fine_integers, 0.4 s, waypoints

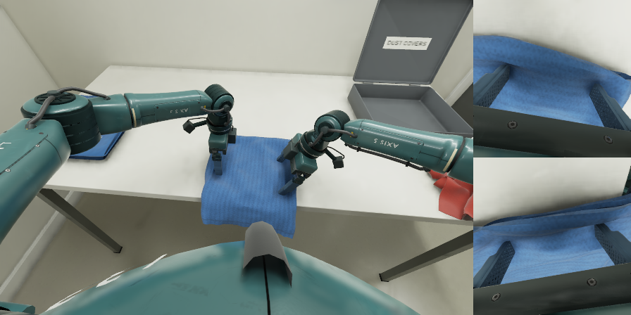R 491 -88 825, 0 38 -92, -100 -1 -1, 110. L 542 100 823, 0 1 -100, 100 0 0, 110. Base. Head 6 49. Camera 106 8 1323, 66 7 -75, 10 -99 0
49084,-8823,82452,-20184,19877,3940,10960,54198,9980,82303,-22165,-22162,-163,10997,0,0,0,1017,8502

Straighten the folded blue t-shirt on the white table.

48989,-9129,82836,-20094,19963,3929,10966,54173,9988,82189,-22167,-22151,-172,11000,0,-11,1,1017,8502
